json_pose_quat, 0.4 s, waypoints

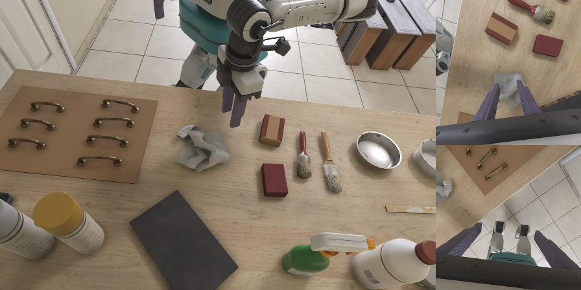R 366 70 250, 0 0 -100, 0 -100 0, 128. L 383 465 148, 0 1 -100, 32 95 0, 41. Camera 728 748 666, -41 -37 -83, -75 65 8
{"right": {"position": [0.366, 0.070, 0.250], "rotation": [0.000, -1.000, 0.000, 0.000], "gripper": 0.128}, "left": {"position": [0.383, 0.465, 0.148], "rotation": [0.002, -0.162, -0.987, -0.002], "gripper": 0.041}}

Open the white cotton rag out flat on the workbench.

{"left": {"position": [0.385, 0.442, 0.067], "rotation": [-0.001, -0.273, -0.962, -0.004], "gripper": 0.032}}
